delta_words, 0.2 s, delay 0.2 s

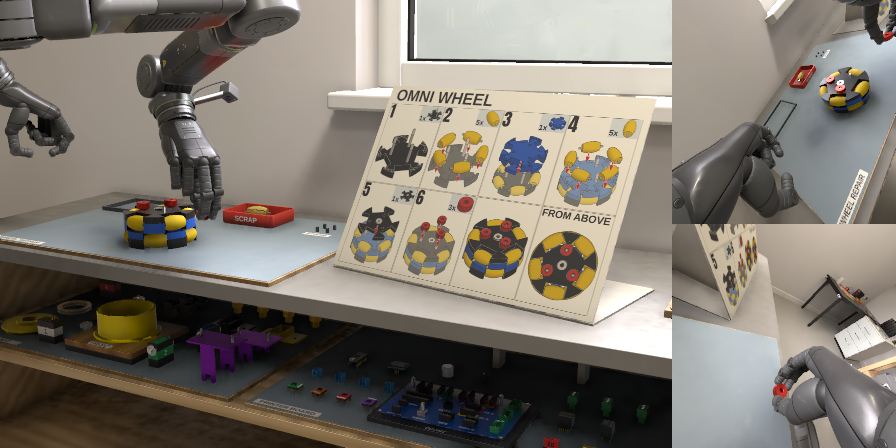R -205 275 1317, 0 100 0, 49 0 -87, 13, tips 15 33 124, 24 61 126, 6 61 124, -10 43 56, -22 42 51. L -514 225 1517, 0 100 -1, -85 -1 -53, 14, tips 17 -27 106, 17 -67 108, 6 -44 74, -10 -40 66, -21 -39 60. Base. Camera 361, 0 22 98, 100 1 0

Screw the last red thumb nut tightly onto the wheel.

R left 13 up 19 away 15 ccw 28 close 13t502511497i498493498m500497498r500499500l500500500 L right 0 close 1t500500500i500500500m500500500r500500500l500500500 B500500500
